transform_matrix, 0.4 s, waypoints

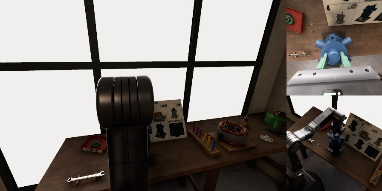R 509 -49 996, 0 0 -100, 13 -99 0, 40. Base. Camera -76 -9 1350, 95 -9 -30, -10 -100 0
matrix: 0.992 0.129 -0.001 0.509 0.129 -0.992 -0.001 -0.049 -0.001 0.001 -1.000 0.996; gripper: 0.040
base: 0.000 0.000 0.000

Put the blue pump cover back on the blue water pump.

matrix: 0.992 0.124 0.005 0.509 0.124 -0.992 0.001 -0.049 0.005 -0.001 -1.000 0.981; gripper: 0.030
